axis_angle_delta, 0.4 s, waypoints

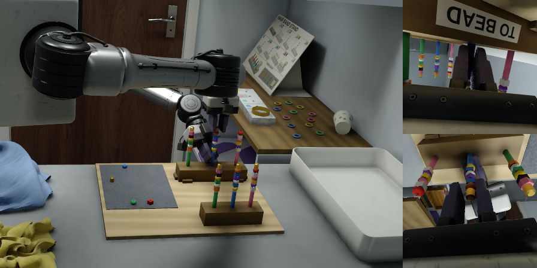R 566 113 181, 0 0 -100, -100 8 0, 19. L 564 126 77, 13 -80 -59, 99 17 0, 10. Base. Camera -179 -1295 831, 41 82 -39, 91 -40 11

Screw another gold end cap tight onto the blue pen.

right position: 0.0 0.0 0.0; rotation: 0.00 -0.01 1.00 54.6
left position: 0.0 0.0 0.0; rotation: -0.42 0.85 0.30 0.5; gripper: 0.5
base: 0.0 0.0 0.0
